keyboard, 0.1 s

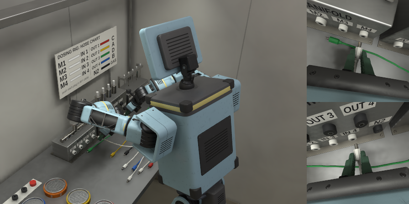R -115 1155 1768, -44 86 27, 50 -1 86, 15. L -245 1159 1520, -45 87 21, 42 0 91, 15. Base. Camera 1218, 2 51 86, 100 -4 0

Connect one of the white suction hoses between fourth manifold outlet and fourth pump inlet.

R> a1 f2 q1 x15 L> a2 f1 w1 x15
